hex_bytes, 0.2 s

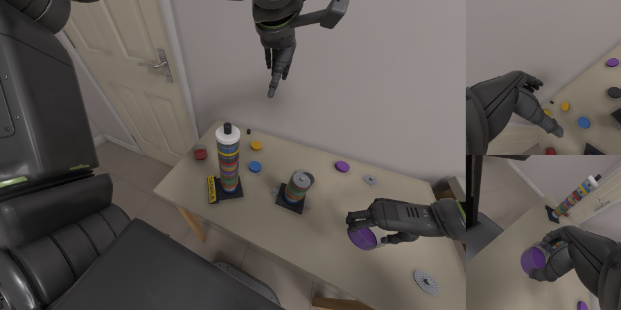R 298 372 96, 0 100 -1, -90 0 44, 48, tips 13 8 105, 20 69 105, 5 69 105, -8 34 48, -18 34 43. L 100 157 353, 0 100 0, -44 0 -90, 81, tips 13 10 103, 18 -89 104, 3 -90 105, -11 -90 102, -24 -88 86. Base. Camera 489, 0 75 66, 100 0 0

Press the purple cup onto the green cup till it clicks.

73299F6D1800800800951800800800800800800800800800800800800800800800800800800800800800000800800800800800800800800800800800800800800800800800800
